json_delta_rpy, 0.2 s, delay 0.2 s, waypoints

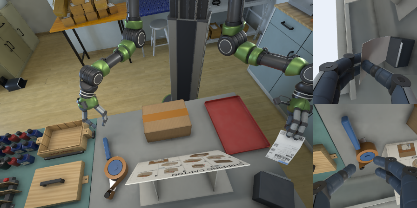R 651 -239 976, 40 40 -82, -55 82 14, 31, tips 0 -24 145, 12 23 146, -12 25 147. L 481 541 1031, 94 -9 -34, -33 3 -94, 0, tips 0 2 142, 12 -8 146, -12 -7 147. Base. Camera 885 228 1611, -53 -30 -79, -36 93 -11

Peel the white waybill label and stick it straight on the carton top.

{"right": {"position": {"x": -13.8, "y": 27.6, "z": 0.9}, "rotation": {"roll": 12.9, "pitch": 15.2, "yaw": -17.7}, "grip": 0.15, "thumb": {"thumb_x": 0.0, "thumb_y": 7.3, "thumb_z": -2.0}, "index": {"index_x": 0.0, "index_y": -6.5, "index_z": -1.5}, "middle": {"middle_x": 0.0, "middle_y": -6.9, "middle_z": -1.5}}, "left": {"position": {"x": 2.0, "y": -95.6, "z": 57.9}, "rotation": {"roll": -1.0, "pitch": -2.0, "yaw": -11.0}, "thumb": {"thumb_x": 0.0, "thumb_y": -20.0, "thumb_z": -11.0}, "index": {"index_x": 0.0, "index_y": 29.0, "index_z": -18.0}, "middle": {"middle_x": 0.0, "middle_y": 29.6, "middle_z": -18.1}}, "base": {"forward": 0.2, "left": -0.1, "turn_left": 0.0}}
